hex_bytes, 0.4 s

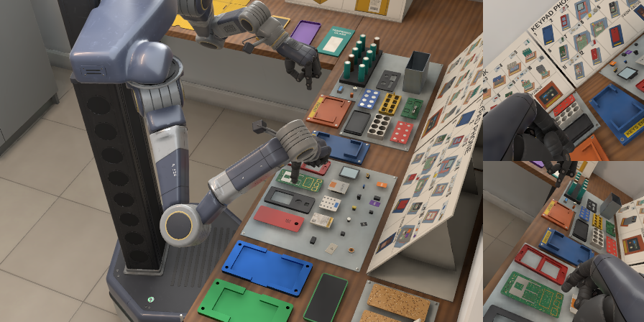R 76 1129 1150, -12 99 7, 50 0 87, 37, tips 15 11 124, 15 81 125, 6 44 74, -10 40 65, -21 39 59. L 115 1116 1462, 27 95 -17, -81 32 50, 0, tips 21 -44 80, 17 -48 125, 6 -44 74, -10 -40 66, -22 -38 59. Base. Camera 1992, -4 69 72, 100 6 0

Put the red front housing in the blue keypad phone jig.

8D0AD196481380C7C3AE780080E8018007EA80280080080080180180C800800800800800800800800800FFF800800800800800800800800800800800800800800800800800800
